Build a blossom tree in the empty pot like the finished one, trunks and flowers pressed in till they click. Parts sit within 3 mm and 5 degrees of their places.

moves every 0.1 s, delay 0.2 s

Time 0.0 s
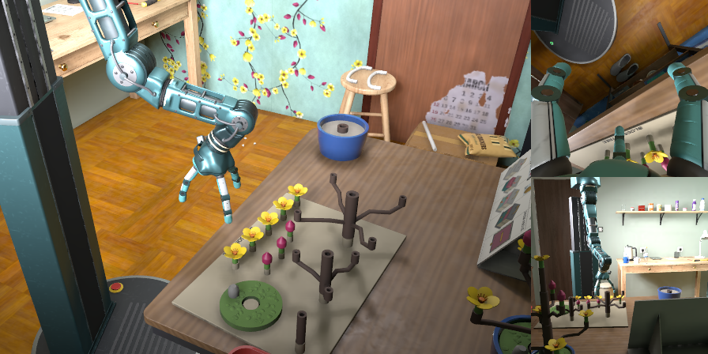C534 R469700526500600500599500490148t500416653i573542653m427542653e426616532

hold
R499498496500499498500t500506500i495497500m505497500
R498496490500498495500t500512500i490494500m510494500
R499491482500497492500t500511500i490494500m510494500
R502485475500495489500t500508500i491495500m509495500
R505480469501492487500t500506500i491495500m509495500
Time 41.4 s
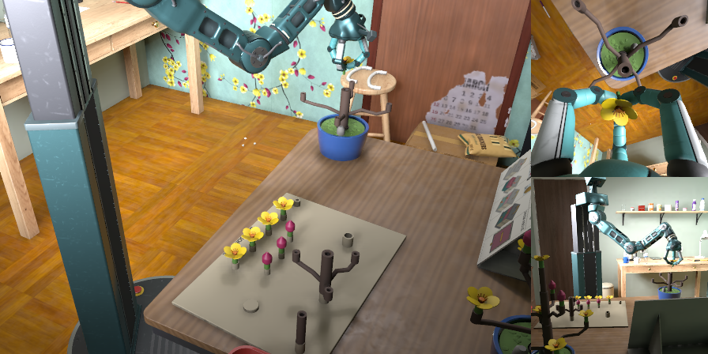C534 R557647613500600499401499486007t500487635i509505636m490506635e491619577

R516501536501489499500
R511509523501492500500
R506512512501495499500
R503509504501497499500
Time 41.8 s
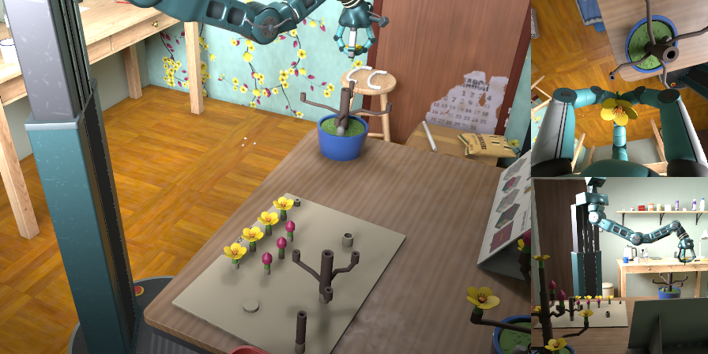C534 R563647629499600500405499469007t500487635i509505636m490506635e496606585

R500504500t500508495
hold
hold
R501501500
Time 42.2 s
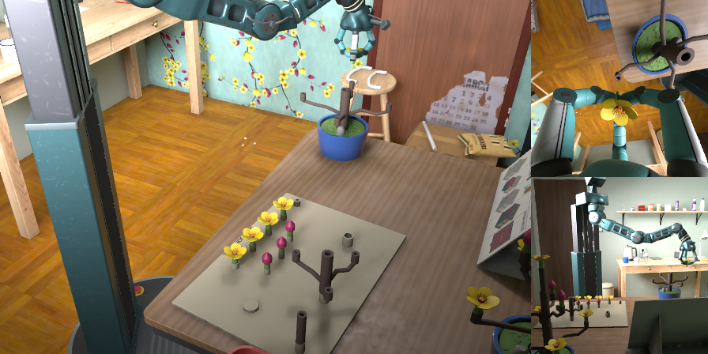C534 R564649630500600500406500467007t500487635i509505636m490506635e496606585

R501506500e500504500
R500513499e500513500
R499520499e500519500
R500520500e500519500
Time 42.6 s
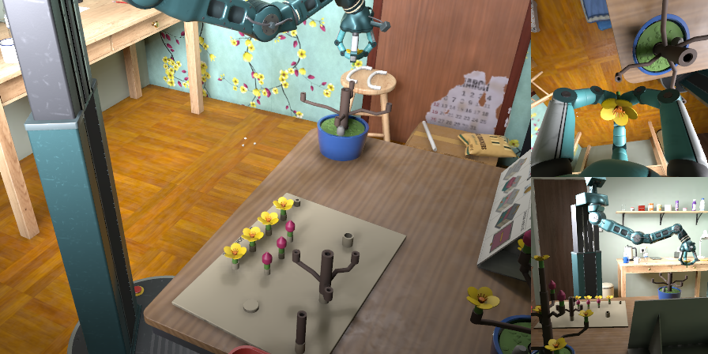C534 R564653629500600500406500467007t500487635i509505636m490506635e496608584

R500516500e501517501
R500509500e501512501
hold
hold
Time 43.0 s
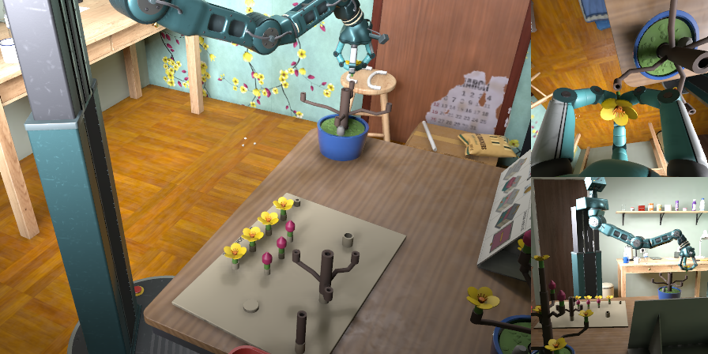C534 R564659629500600500406500467007t500487635i509505636m490506635e496616584

hold
hold
hold
R500502500
R501503500
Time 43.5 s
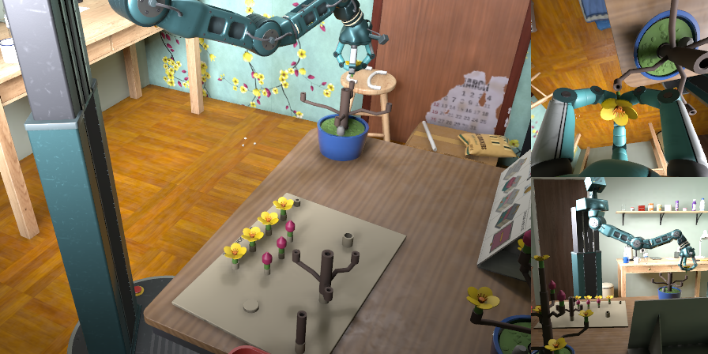C534 R564659630500600500406500467007t500487635i509505636m490506635e496616584

R501504500
R500505500
R500506500
R500505500
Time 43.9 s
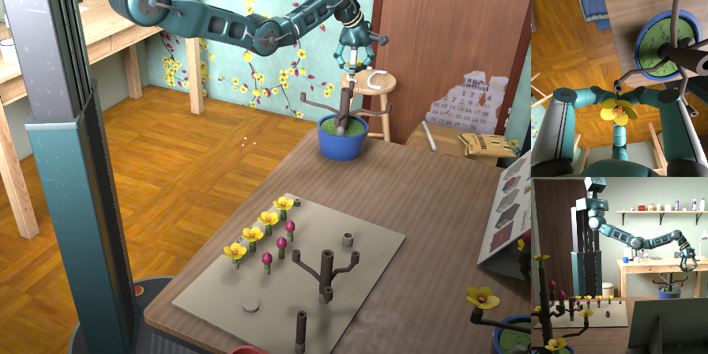C534 R564661630500600500406500467007t500487635i509505636m490506635e496616584

R500504500
R500505500
R500505500
R500505500
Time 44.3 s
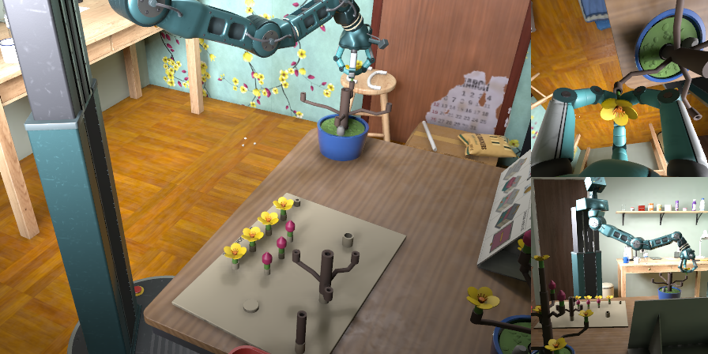C534 R564663630500600500406500467007t500487635i509505636m490506635e496617584

R499506500
R499506500
R499506500
R499506500
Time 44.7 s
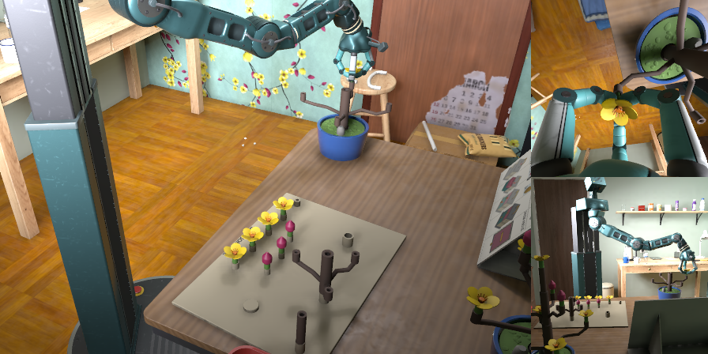C534 R564665630500600500406500467007t500487635i509505636m490506635e495617584

R499505500
R499507499
R499509499
R499511500
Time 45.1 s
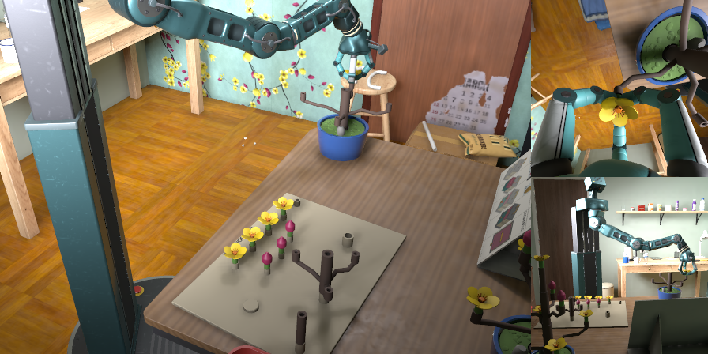C534 R564666630501600501406501467007t500487635i509505636m490506635e495617584

R500501500
hold
R500501500
hold
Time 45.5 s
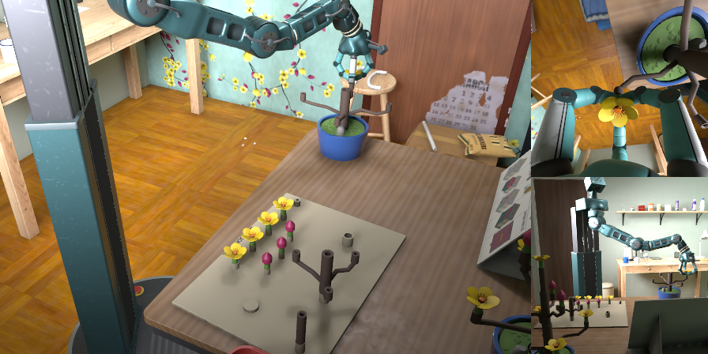C534 R565666630500600500406500467007t500487636i509505636m490506635e496617584

hold
hold
R498500500
R498498500
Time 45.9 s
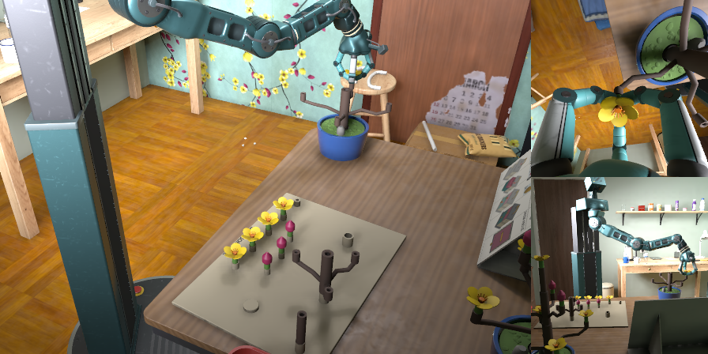C534 R565666630500600500406500467007t500487636i509505636m489506636e496617584

hold
hold
R499499499
hold
hold
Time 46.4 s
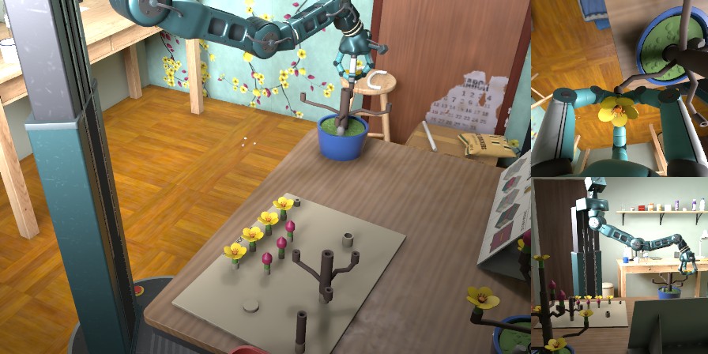C534 R564666630500600500406500467008t500486636i509505636m489506636e495617584

hold
Rt500505498i492495494m508495494
Rt500501500i498499499m502499499
Rt500499500i501500500m499500500
Rt500499499i501501500m499501500
Rt500498499i502501500m498501500
Rt500498500i502501500m498501500
Rt500493500i508505500m493504500
Rt500486500i512507500m489506500
Rt500484502i515509501m486508501
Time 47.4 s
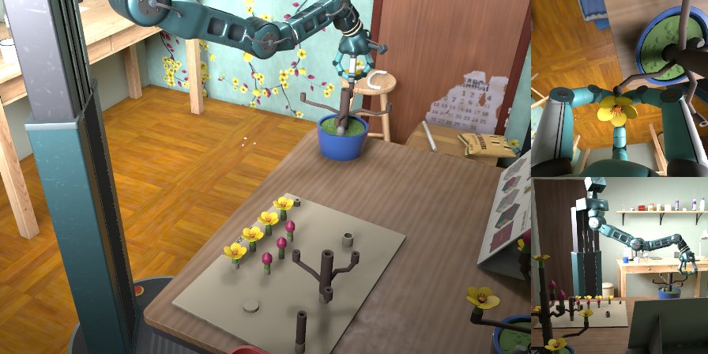C534 R564666630500600500406500467014t500482636i512507636m487508636e495617584

Rt500489504i513507504m488507504
Rt500495503
hold
hold
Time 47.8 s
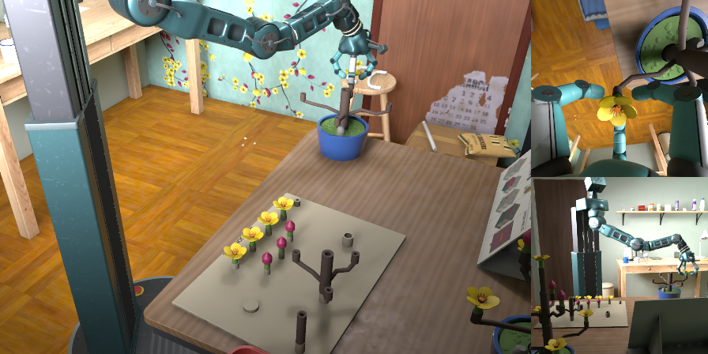C534 R564666629500600500406500467051t500465640i529517639m471517639e495617584

hold
R500493501
R500485501
R499479500
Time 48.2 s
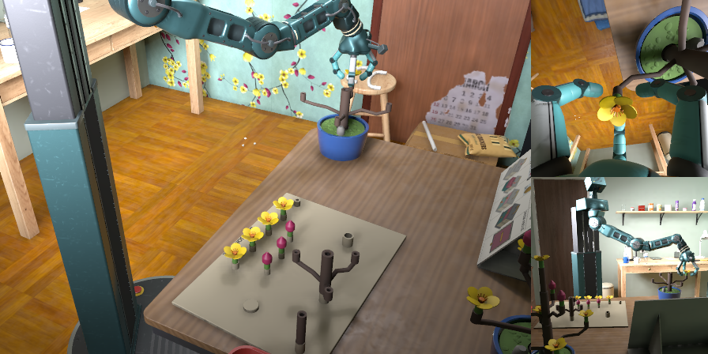C534 R564665630500600500406500467052t500465640i530517640m470517640e495617584

R499476499500501500500
R497473493500504500500
R493473485499508500500
R487481472499512501500
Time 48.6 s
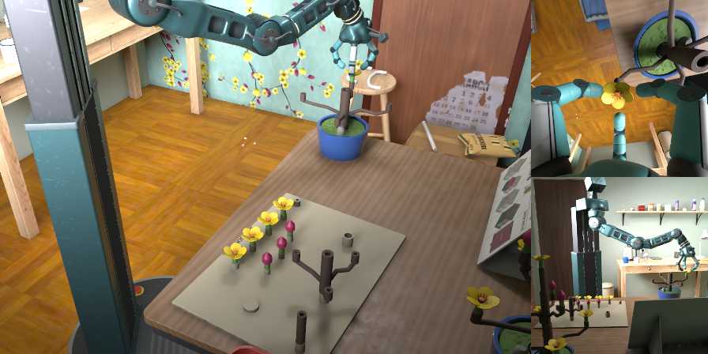C534 R564655629500600501405501469052t500465640i530517640m470517640e496616585

R482489461500514501500
R478499453500514500500
R477505451499515500500
R478509451499515501500
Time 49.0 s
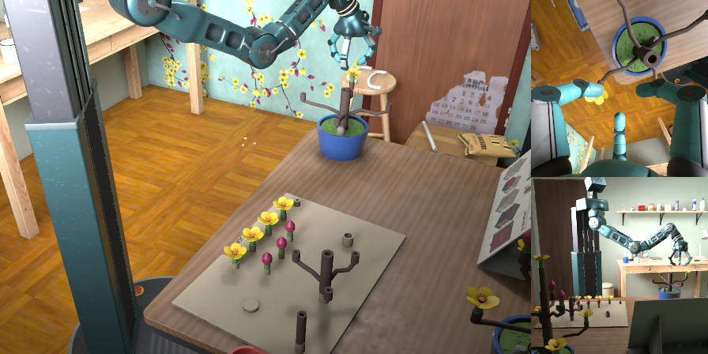C534 R556649613501600501401501488052t500465640i530517640m470517640e492627579

R478511452499515501500
R478514452499515501500
R478515452499515501500
R478516452499516501500
